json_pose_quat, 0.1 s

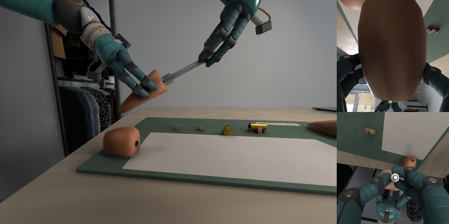R 492 -87 216, 11 54 -84, -98 -10 -19, 0, tips 0 -10 145, 12 6 146, -12 9 146. L 494 44 144, -2 -72 -70, 100 -3 0, 75, tips 0 47 145, 12 -46 146, -12 -43 146. Base. Head 0 10. Camera 183 0 143, 98 0 -18, 0 -100 0
{"right": {"position": [0.492, -0.087, 0.216], "rotation": [0.250, -0.728, 0.623, 0.138], "gripper": 0.000, "thumb": [0.000, -0.010, 0.145], "index": [0.012, 0.006, 0.146], "middle": [-0.012, 0.009, 0.146]}, "left": {"position": [0.494, 0.044, 0.144], "rotation": [0.272, 0.662, 0.640, -0.279], "gripper": 0.075, "thumb": [0.000, 0.047, 0.145], "index": [0.012, -0.046, 0.146], "middle": [-0.012, -0.043, 0.146]}, "base": [0.000, 0.000, 0.000], "head": [0.000, 0.176]}

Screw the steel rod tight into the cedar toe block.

{"right": {"position": [0.493, -0.087, 0.215], "rotation": [0.135, -0.606, 0.741, 0.256], "thumb": [0.000, 0.008, 0.135], "index": [0.012, -0.006, 0.140], "middle": [-0.012, -0.006, 0.139]}, "left": {"position": [0.494, 0.044, 0.145], "rotation": [0.274, 0.660, 0.641, -0.280], "gripper": 0.060, "thumb": [0.000, 0.001, 0.131], "index": [0.012, -0.008, 0.137], "middle": [-0.012, -0.005, 0.136]}, "head": [-0.001, 0.177]}
